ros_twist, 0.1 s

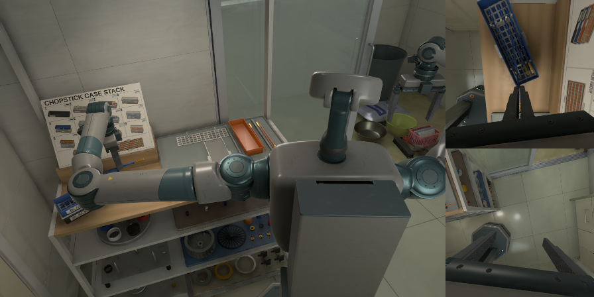R 469 -377 278, 0 0 -100, 0 -100 0, 128. L 358 750 137, 0 -1 -100, 88 48 0, 5. Base. Camera -570 186 951, 78 11 -61, 8 -99 -7

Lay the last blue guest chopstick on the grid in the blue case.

right_twist: {linear: {x: 0.000, y: 0.000, z: 0.000}, angular: {x: 0.00, y: 0.00, z: 0.00}}
right_gripper: {position: 0.128}
left_twist: {linear: {x: -0.128, y: 0.196, z: -0.080}, angular: {x: -0.02, y: -0.01, z: 0.54}}
left_gripper: {position: 0.000}
cmd_vel: {linear: {x: 0.000, y: 0.000}, angular: {z: 0.00}}
